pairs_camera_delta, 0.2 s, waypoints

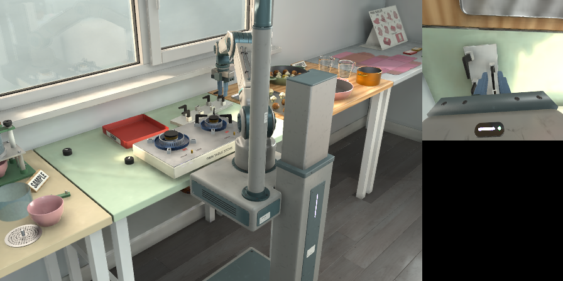R 58 -236 2094, 2 90 43, 76 27 -59, 22. Base. Camera 795, -1 -90 -44

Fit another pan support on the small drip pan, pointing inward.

position x=+0 y=+13 z=+7 rotation rx=+0.3 ry=+0.7 rz=+0.5 | base forward=+0 left=+0 turn_left=+0.0
